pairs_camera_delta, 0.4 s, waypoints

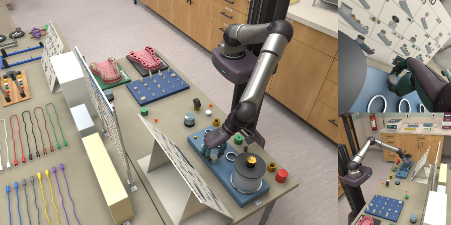R 182 180 1065, 4 73 68, -97 20 -15, 25, tips 15 25 124, 23 65 125, 6 66 126, -10 40 60, -22 40 55. Base. Camera 923, -5 -74 -67

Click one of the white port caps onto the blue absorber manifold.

position x=+2 y=-19 z=-8 rotation rx=+0.2 ry=+1.7 rz=+1.5 grip=+21 thumb thumb_x=+0 thumb_y=-9 thumb_z=+0 index index_x=+0 index_y=+12 index_z=+0 middle middle_x=+0 middle_y=+12 middle_z=+0 ring ring_x=+0 ring_y=+0 ring_z=+3 little little_x=+0 little_y=+0 little_z=+2 | base forward=+0 left=+0 turn_left=+0.0
